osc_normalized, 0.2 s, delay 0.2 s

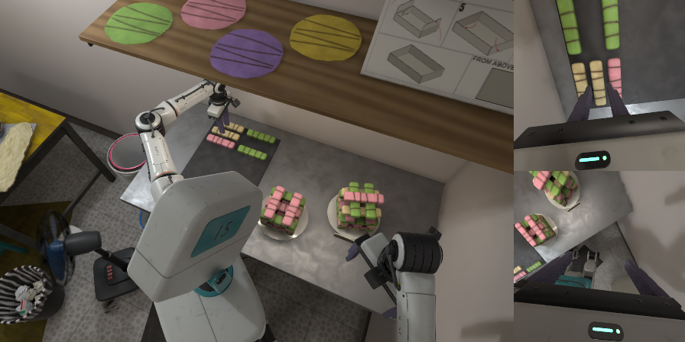R 383 -180 412, 0 0 -100, 0 -100 0, 128. L 347 659 73, 0 -1 -100, -76 -64 1, 36. Base. Camera 111 -200 1175, 20 46 -86, 89 -45 -3

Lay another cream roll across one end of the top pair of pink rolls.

[0.000, 0.000, 0.000, 0.000, 0.000, 0.000, -1.00, 0.000, -0.001, -0.019, -0.006, 0.001, 0.000, 0.43, 0.000, 0.000, 0.000]
